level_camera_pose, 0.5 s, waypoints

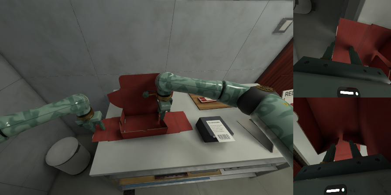R 79 432 356, 0 100 0, -13 0 99, 43. L -272 503 304, 12 99 1, 98 -12 14, 46. Base. Head -4 41. Camera 1316, 0 66 75, 100 0 0
R520608339500600500487500599043 L432626326512599501598488514046 B500500500 E500500

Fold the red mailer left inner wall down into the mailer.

R520612339500600499486501599045 L435617327512599501598488514045
